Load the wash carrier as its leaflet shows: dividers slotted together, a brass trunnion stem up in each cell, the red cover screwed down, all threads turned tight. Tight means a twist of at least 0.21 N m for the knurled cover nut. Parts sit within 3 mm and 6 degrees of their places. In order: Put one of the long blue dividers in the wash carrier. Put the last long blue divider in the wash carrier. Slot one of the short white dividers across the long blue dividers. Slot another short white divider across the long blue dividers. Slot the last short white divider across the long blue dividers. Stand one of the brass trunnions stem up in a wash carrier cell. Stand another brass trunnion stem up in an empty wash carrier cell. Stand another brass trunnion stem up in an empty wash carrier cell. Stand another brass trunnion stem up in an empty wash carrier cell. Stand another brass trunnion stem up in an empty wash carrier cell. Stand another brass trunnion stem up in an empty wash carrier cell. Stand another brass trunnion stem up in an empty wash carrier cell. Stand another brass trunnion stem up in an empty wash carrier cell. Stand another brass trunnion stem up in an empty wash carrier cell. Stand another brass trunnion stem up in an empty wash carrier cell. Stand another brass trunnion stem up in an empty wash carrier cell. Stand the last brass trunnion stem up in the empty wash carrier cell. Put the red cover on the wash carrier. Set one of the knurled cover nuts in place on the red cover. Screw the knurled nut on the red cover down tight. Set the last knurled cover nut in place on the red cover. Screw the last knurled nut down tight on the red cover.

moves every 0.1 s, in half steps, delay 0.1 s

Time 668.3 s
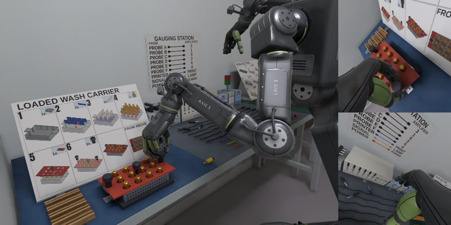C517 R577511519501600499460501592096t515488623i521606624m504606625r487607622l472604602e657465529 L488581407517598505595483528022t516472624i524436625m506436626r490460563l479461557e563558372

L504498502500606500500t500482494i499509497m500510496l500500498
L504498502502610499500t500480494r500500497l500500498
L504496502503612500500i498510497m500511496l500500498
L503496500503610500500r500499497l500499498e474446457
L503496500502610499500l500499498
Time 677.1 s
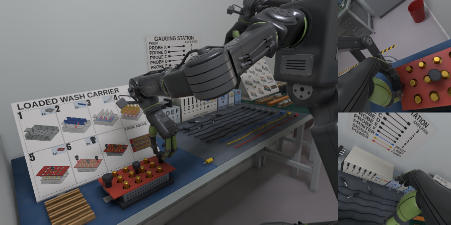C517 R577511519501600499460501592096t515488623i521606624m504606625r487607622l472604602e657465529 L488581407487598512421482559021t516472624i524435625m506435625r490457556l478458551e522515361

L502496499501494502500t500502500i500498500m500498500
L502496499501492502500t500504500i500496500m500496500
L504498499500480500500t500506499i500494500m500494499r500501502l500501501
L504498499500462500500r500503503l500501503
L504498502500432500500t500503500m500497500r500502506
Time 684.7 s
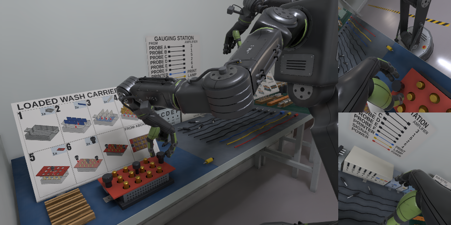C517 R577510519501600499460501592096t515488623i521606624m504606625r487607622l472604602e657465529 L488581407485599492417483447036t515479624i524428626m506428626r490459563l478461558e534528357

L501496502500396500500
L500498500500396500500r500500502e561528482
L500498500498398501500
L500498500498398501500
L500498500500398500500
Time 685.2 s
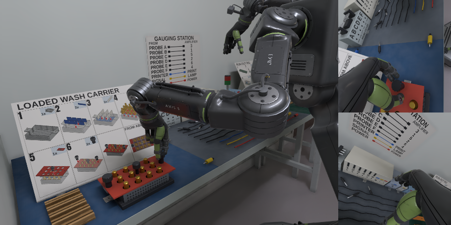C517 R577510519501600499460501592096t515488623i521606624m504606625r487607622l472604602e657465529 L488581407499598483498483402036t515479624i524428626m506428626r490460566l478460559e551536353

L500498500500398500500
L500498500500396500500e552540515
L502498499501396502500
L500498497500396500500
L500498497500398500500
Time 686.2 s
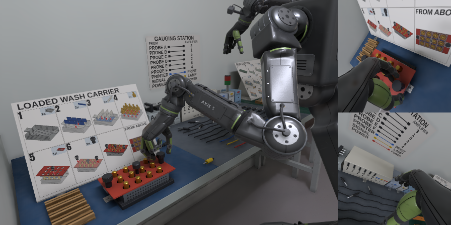C517 R577510519501600499460501592096t515488623i521606624m504606625r487607622l472604602e657465529 L488581407516599506594483529036t515479624i524428626m506428626r490460566l478460559e563558372

hold
hold
Lt500496500i500506500m500505500
hold
L502498499500502500500i500506500m500505500
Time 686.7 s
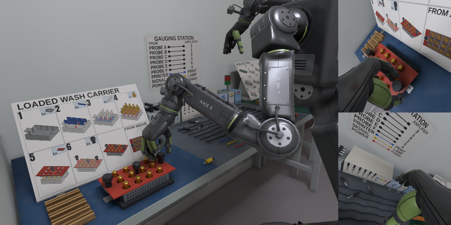C517 R577510519501600499460501592096t515488623i521606624m504606625r487607622l472604602e657465529 L488581406517598505593482533032t515477624i524431626m506430626r490460566l478460559e562558372

Lt500497501i500506500m500506500
L503498500500502500500t500497501i500506500m500505500
L503498500500504500500t500496500i499501500m500506500
Lt500496499i499504499m500503499
L504498499500504500500t501488496i499507497m500506497r500500498l501500498
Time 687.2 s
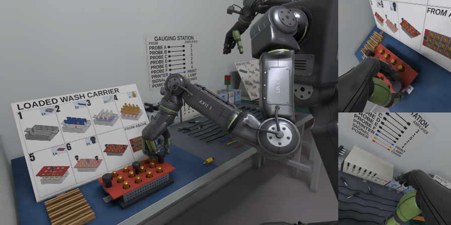C517 R577510519501600499460501592096t515488623i521606624m504606625r487607622l472604602e657465529 L488581406517598505594482531024t515474625i524435626m506436626r490460566l478460559e562558371

L504498499500514500500t501481494i498511496m499509495r500500497
L504498502500532500500t501480493i498512496m499510495l501500497
L504498502500562500500t501481494r500500497
L504496502502590499500r500500497l500500498
L504496502502602499500l500500498
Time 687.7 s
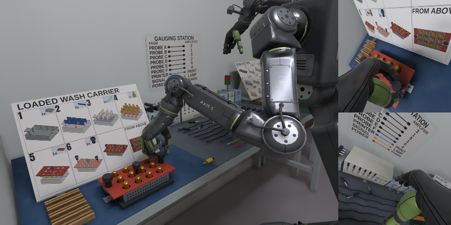C517 R577511519501600499460501592096t515488623i521606624m504606625r487607622l472604602e657465529 L488581406518598500598483505021t515472624i524436625m506436625r490460563l479460557e564555366

L504496502503604500500r500500497l500500498
L506496501503604500500
L506496501501606502500r499500497l500499498e465454471
L506496501500606500500
L507496500500606500500e447468494
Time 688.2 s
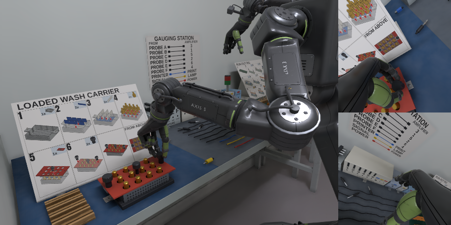C517 R577510519501600499460501592096t515488623i521606624m504606625r487607622l472604602e657465529 L488581407508599485551483416021t515472624i524436625m506436625r490460559l479460553e556538353

L506496498502604499500t501482495r500499498l500499498e448490512
L506496498502604499500
L506496498500604500500
L505496497500604500500m500509497r500498499
L505496497500604500500
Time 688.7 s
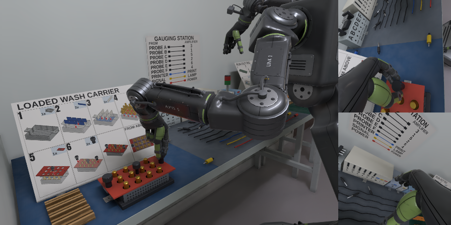C517 R577510519501600499460501592096t515488623i521606624m504606625r487607622l472604602e657465530 L488581407491599485458483411021t515472624i524436625m505436625r490459557l478459551e540532355

L504496495500604500500
L504496495500604500500
L504496495500604500500
L502496496500604500500
L501496494500604500500
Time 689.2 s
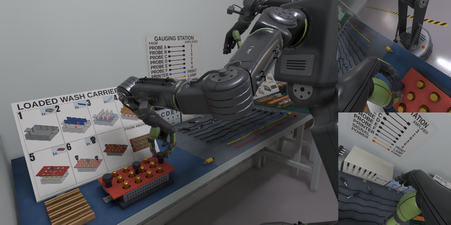C517 R577511519501600499460501592096t515488623i521606624m504606625r487607622l472604602e657465529 L488581407483598499402483486021t515472624i524436625m505436625r490457556l478459551e527523360

L501496494501604502500
L499496496501596502500
L500496497498560501500
hold
L502496499500502500500
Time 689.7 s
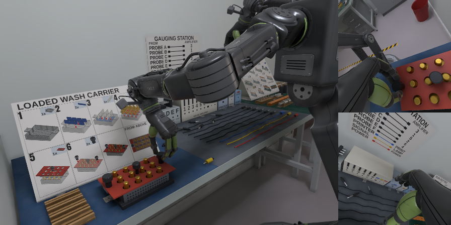C517 R577511519501600499460501592096t515488623i521606624m504606625r487607622l472604602e657465529 L488581407486598511420482557021t515472624i524436625m505436625r490457556l478459551e522517362

hold
Lt500486496i499509498m500507497
Lt500495499i500503499m500502499
L502496499501496502500t500501500i500499500m500499500
Lt500503500i500497500m500497500
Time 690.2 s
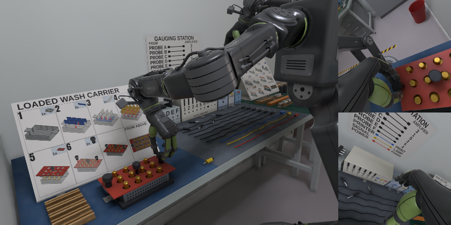C517 R577510519501600499460501592096t515488623i521606624m504606625r487607622l472604602e657465529 L488581407486598511420482557023t514473624i524435626m505435626r490457556l478459551e522517362

L502496499500494500500t500505500i500495500m500495500
L503498500500480500500t501506500i499492500m500492500r500500503l500501501e500500500
L506500501500462500500t501503500i500495500m501494500r500501504l501502505
L506498501500432500500m501497500r500502507l500501504
L504496502501404502500r500501504l500501503
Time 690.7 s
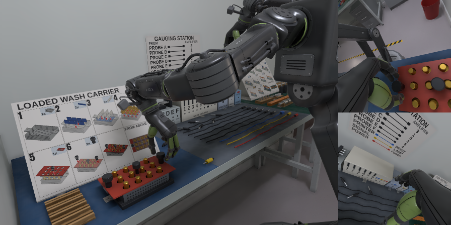C517 R577511519501600499460501592096t515488623i521606624m504606625r487607622l472604602e657465529 L488581407484598506406483530036t515479624i524428626m506427626r490458560l478460555e523519361

L503498500501392502500m500501500r500499503l500500502e536536485
L503498500500390500500r500500502
L501498502500390500500l501500502
L501498502500392500500r500500502
L501498502500390500500r500500502l500500502
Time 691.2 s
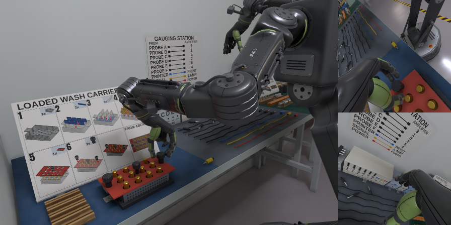C517 R577510519501600499460501592096t515488623i521606624m504606625r487607622l472604602e657465529 L488581407487599490427483434036t515479624i524428626m506428626r490459564l479460557e536530357

L501496502500390500500r500501501l500500502
L501496502500390500500r500501501
L500498500498392501500
L499498498498390501500
L500498500500390500500
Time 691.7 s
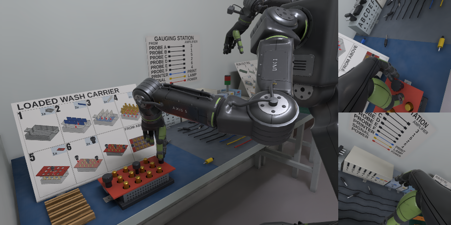C517 R577510519501600499460501592096t515488623i521606624m504606625r487607622l472604602e657465529 L488581406503598483520483404036t515479624i524428626m506428626r490460566l478461559e554540355

L500498500500390500500
L499498498500392500500
L500498500500392500500
L502498499498392501500e525552549
L502498499498390501500
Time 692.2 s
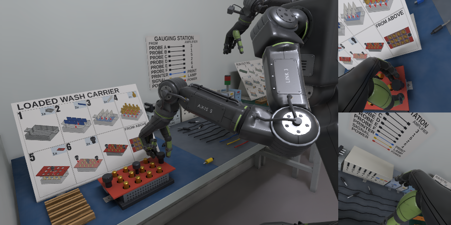C517 R577510519501600499460501592096t515488623i521606624m504606625r487607622l472604602e657465529 L488581406516599494593483468036t515479624i524428626m506428626r490460566l478461559e565552362

L502498499500398500500
L502498499500438500500
L502498499499478498500
hold
hold
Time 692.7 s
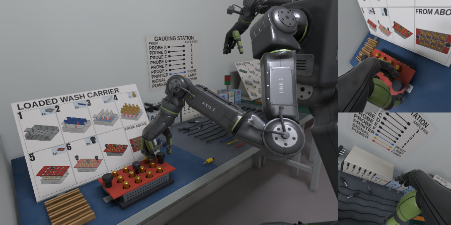C517 R577511519501600499460501592096t515488623i521606624m504606625r487607622l472604602e657465529 L488581406517598503597483517036t515479624i524428626m506428626r490460566l478461559e565559371

L503498500t500495500i500506500m500506500
L501498502500504500500
Li499506500m500506500
Lt500496500i499507500m500506500
L503498500500502500500t500496500m500501499
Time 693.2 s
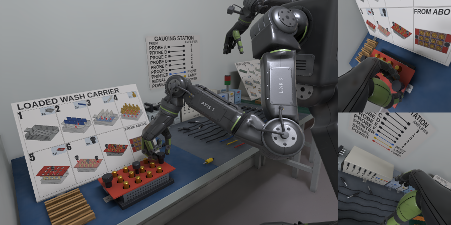C517 R577510519501600499460501592096t515488623i521606624m504606625r487607622l472604602e657465529 L488581407517598503597483515025t515474624i524434626m506434626r490460566l478461559e564558371

Lt500499500i500502499m500502499
L504498499500504500500t500492498i499505498m500505498r500500499l500500499
L504498499500506500500t501485496i499508497m500509497r500500497l500500497
L503498500500514500500t501483495i499510497m500510497l501500497
L503498500500532500500t501482494i499512496m499510496r500500497
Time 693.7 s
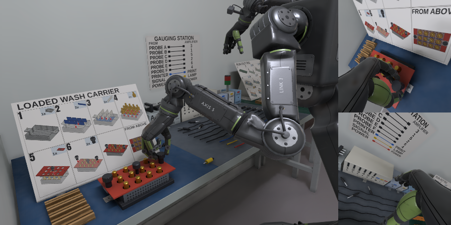C517 R577510519501600499460501592096t515488623i521606624m504606625r487607622l472604602e657465529 L488581407517598502598483511022t516472624i524435626m506435625r490460564l478460558e565558371

L504498502500564500500r500500497l501499498
L504498502500594500500i498511497l501500498
L504498502500608500500i498510497r500500497l500500498
L504498502500612500500r500500497l500500498
L506498501502610499500e461450466
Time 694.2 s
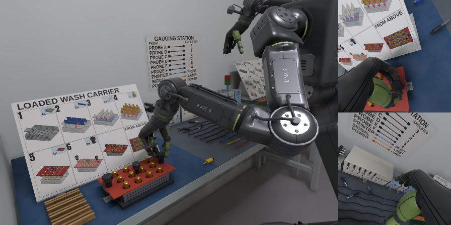C517 R577510519501600499460501592096t515488623i521606624m504606625r487607622l472604602e657465529 L488581407512598487572482433021t516472624i524436625m505436625r490460560l479460554e561545357

L506496501503610500500r500499497l500499498
L504496499503610500500
L504498499500612500500
L506498498500612500500m501509497r499499499l500499499
L506496498500610500500
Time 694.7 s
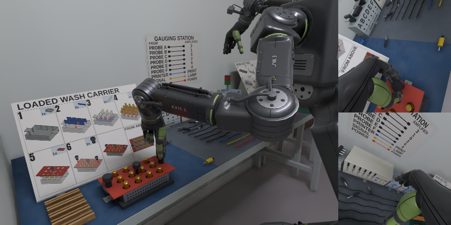C517 R577510519501600499460501592096t515488623i521606624m504606625r487607622l472604602e657465529 L488581407495599484477483404021t516472624i524436625m505436625r490459557l478459552e546533354

L503496498500610500500
L503498498500612500500i498510497r500498499
L505498497500610500500
L503496498500610500500
L502496496500610500500
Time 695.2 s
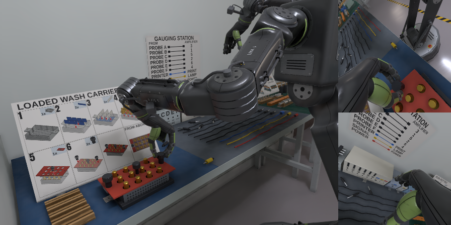C517 R577510519501600499460501592096t515488623i521606624m504606625r487607622l472604602e657465530 L488581407483599497406483472021t516472624i524436625m506436625r490457556l478458551e529524359

L502496496501610502500
L500496497501610502500
L500496497500604500500
L500496497500564500500
L502496499501522502500
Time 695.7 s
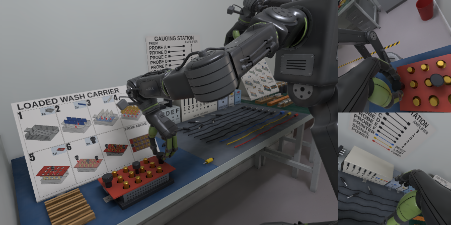C517 R577511519501600499460501592096t515488623i521606624m504606625r487607622l472604602e657465530 L488582407487598511420483557021t516472624i524436625m506436625r490457556l478458551e521516362

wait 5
L500494500
hold
hold
Lt500487496i498508498m500507497
L500494500498498501500t500495499i499503499m500502499
Lt500501500i500499500m500499500
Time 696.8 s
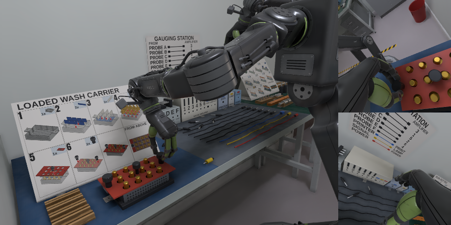C517 R577510519501600499460501592096t515488623i521606624m504606625r487607622l472604602e657465530 L488581407487598512420482558022t516472624i524436626m506435626r490457556l478458551e521516362

L503496500501494502500t500503500i500497500m500497500
L504496499501480502500t500505500i500496500m500496500e502498496
L504498499500462500500t500507500i500494499m500493499r500502504l501502502
L504498499500434500500t500503500m500495499r500501503l501503503
L504498502500410500500i500497500m500498500r500502507l500502506
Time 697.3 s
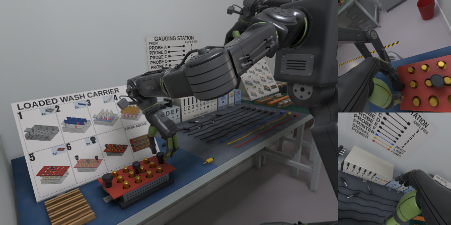C517 R577511519501600499460501592096t515488623i521606624m504606625r487607622l472604602e657465529 L488581407484598508409482538034t516478624i524430625m506429625r490458558l479459552e523518361

L504498502500400500500r500501504
L503498500500396500500l500500503
L503498500500396500500t499500501i499501500r500500502l501500502e545534481
L501498502501398502500r500500502
L503498500500398500500r500500502l500500502
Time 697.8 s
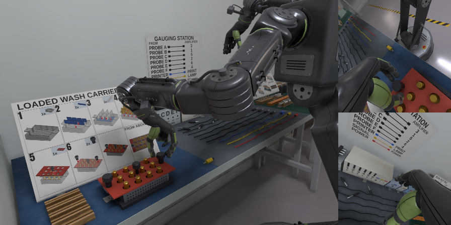C517 R577510519501600499460501592096t515488623i521606624m504606625r487607622l472604602e657465529 L488581407485598492417483447035t515478624i524428625m506428626r490459563l479461558e534528357

L501498502500396500500r500500502
L500498500500396500500l500500501
L500498500500398500500r500501501
L500496500498398501500
L500496500498398501500
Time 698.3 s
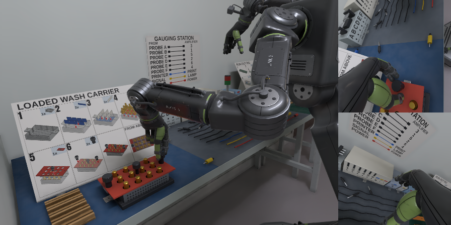C517 R577510519501600499460501592096t515488623i521606624m504606625r487607622l472604602e657465529 L488581407499599483497483401035t515478625i523428625m506428626r490460566l479461560e551537354

L500498500500396500500
L500498500500396500500
L500498500500398500500
L502498499501404502500
L502498499501440502500
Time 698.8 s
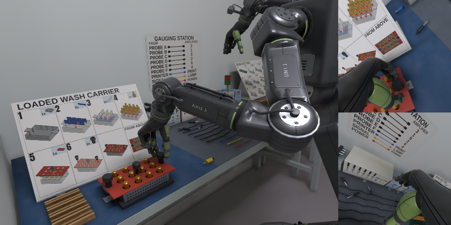C517 R577510519501600499460501592096t515488623i521606624m504606625r487607622l472604602e657465529 L488581407514598490580483443035t515478625i523428625m506428626r490460566l479461560e563547358

hold
hold
L500498500499500498500
hold
hold
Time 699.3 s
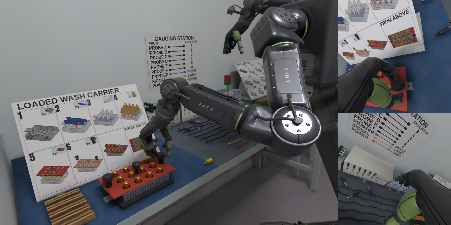C517 R577510519501600499460501592096t515488623i521606624m504606625r487607622l472604602e657465529 L488581407516598493589483458035t515478625i523428625m506428626r490460566l479461560e563548359

hold
hold
L504498499
hold
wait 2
L500500500t500493500i500505500m500506500
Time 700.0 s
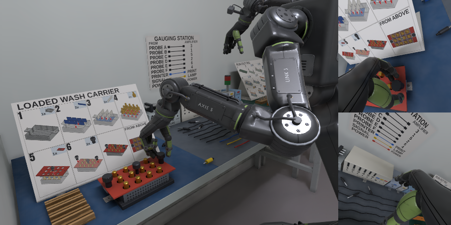C517 R577510519501600499460501592096t515488623i521606624m504606625r487607622l472604602e657465529 L488581407516598493589483458035t515478625i523428625m506428626r490460566l479461560e564548359

L498500501501502502500
Li500505500m500506500
Lt500499500i500505500m500506500
L502496499500502500500t500499499i500505500m500506499
Li500505500m500501499
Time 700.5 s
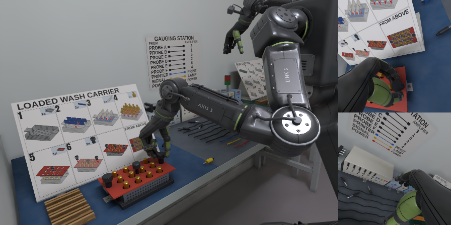C517 R577510519501600499460501592096t515488623i521606624m504606625r487607622l472604602e657465529 L488581407515599493588483456024t515474625i524435626m506435626r490460566l479461560e564548359

L502498499500502500500t501482495i499507498m500508496r500500499l500500499
L503498500498506501500t503466488i498513495m499515493r500500497l501500497
L504496499498516501500t504463485i498515494m499516493
L503496500500530500500t503468487i498514495m499514494r500500497l501499497
L501498502500560500500t503469488m499515494r500500497l501499497e480474482
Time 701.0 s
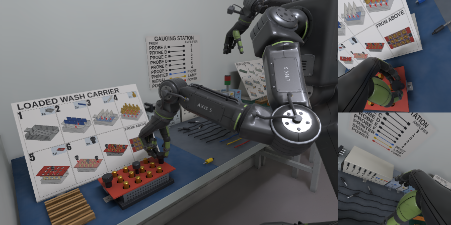C517 R577510519501600499460501592096t515488623i521606624m504606625r487607622l472604602e657465529 L488582407514599490582483445020t516471624i524436625m506436625r490460563l479461557e563546357

L502498503500588500500
L504498502502600499500t503467486i497516494m500516493r500500497l500500498
L503498500502602499500t503463483i497518493m500517492r500500497l500500498e447464491
L504498499500602500500t504460480i497520492m500519491l500500498
L504496499501600502500t504458479i497521491m499520490r500499498l500499498
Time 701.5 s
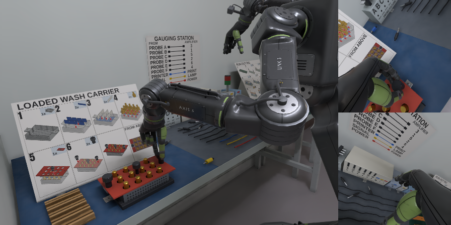C517 R577510519501600499460501592096t515488623i521606624m504606625r487607622l472604602e657465529 L488582407501599484508484402020t516471624i523436625m506437625r491460558l479460553e551536353

L504496499500592500500
L503496500500584500500l500499499
L503496500500580500500t503459479r499499499l500499499
L504496499498578501500
L504496499498578501500
